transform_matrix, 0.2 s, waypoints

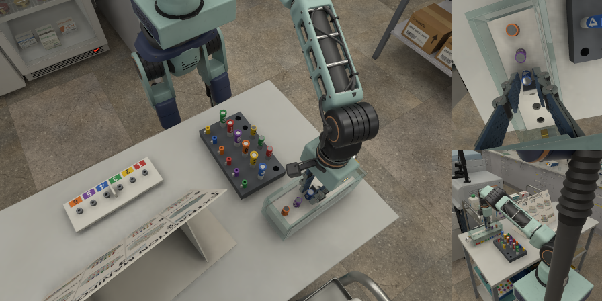R 696 -15 89, 0 0 -100, -100 -2 0, 25. Base. Camera 839 -354 792, -43 28 -86, 54 84 0
matrix: 0.020 -1.000 -0.001 0.696 -1.000 -0.020 0.003 -0.015 -0.003 0.001 -1.000 0.089; gripper: 0.025
base: 0.000 0.000 0.000

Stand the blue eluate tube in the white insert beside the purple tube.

matrix: 0.020 -1.000 -0.002 0.696 -1.000 -0.020 0.002 -0.014 -0.002 0.002 -1.000 0.090; gripper: 0.028
